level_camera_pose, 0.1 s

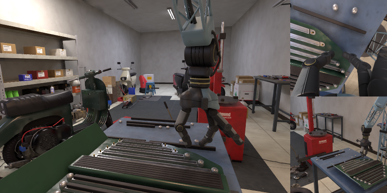R 161 248 531, -3 100 0, 100 3 -1, 22, tips 0 -25 178, 30 123 159, 0 21 178, -30 124 157. Camera 1142, 0 18 98, 100 2 0
R540562383497600500600503499022t500500500i500500500m500500500r500500500

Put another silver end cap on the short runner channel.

R546563392499600500600501499021t500501498i500502498r500500501
